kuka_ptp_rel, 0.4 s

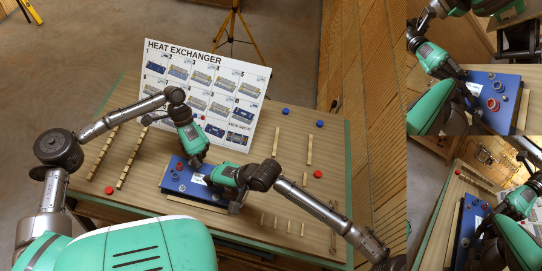R joints 107 58 -92 125 97 -55 -2, 410 -62 93, 0 -2 -100, 36 93 -1, 10, tips 18 29 106, 18 65 107, 7 43 74, -10 40 66, -22 39 60. L joints 101 30 -88 75 128 -89 -84, 494 51 88, 0 -2 -100, 65 76 -1, 11, tips 17 -29 107, 18 -66 108, 6 -43 74, -10 -41 65, -21 -39 60. Torso joints 217. Base. Camera 14 -89 907, 58 13 -81, 26 -96 4

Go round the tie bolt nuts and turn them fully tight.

R: PTP_REL {A1 -1.06, A2 0.09, A3 -1.36, A4 2.08, A5 -5.33, A6 1.42, A7 5.36}
R: GRIP(10.1)
L: PTP_REL {A1 -1.24, A2 0.07, A3 -0.19, A4 0.27, A5 -0.85, A6 0.93, A7 -0.50}
L: GRIP(10.4)
L: SET_index({index_x 0.8, index_y 1.5, index_z -0.2})
L: SET_ring({ring_x 0.0, ring_y 1.1, ring_z 0.2})
